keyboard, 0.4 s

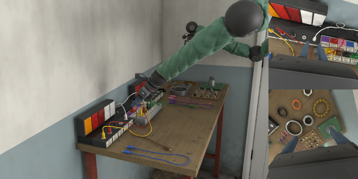R 420 348 1949, 0 100 0, 74 0 67, 110. L -11 469 1261, -60 76 25, 42 4 90, 28. Camera 604, -1 30 96, 100 3 0

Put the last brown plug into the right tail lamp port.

R> a2 f1 L> d34 r9 s65 k17 e3 l17
